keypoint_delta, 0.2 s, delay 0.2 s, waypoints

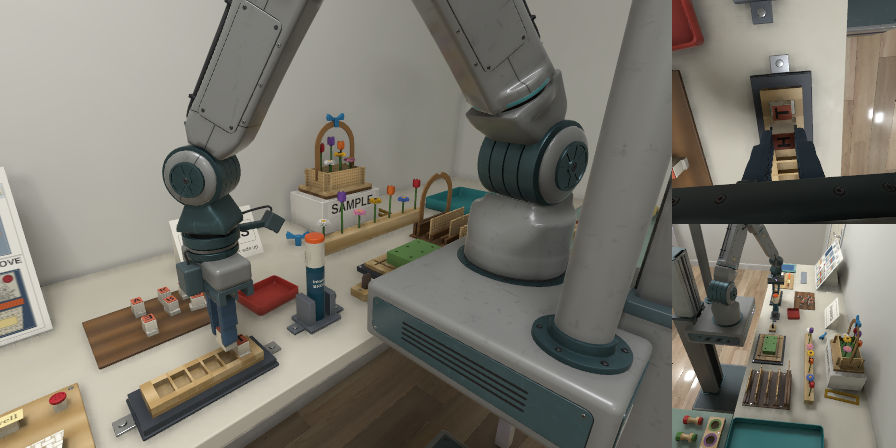R -158 311 421, 0 100 1, 67 1 -74, 21. Base. Camera 385, 0 34 94, 100 0 0

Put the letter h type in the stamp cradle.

R499510499503501496497501504 B500500500
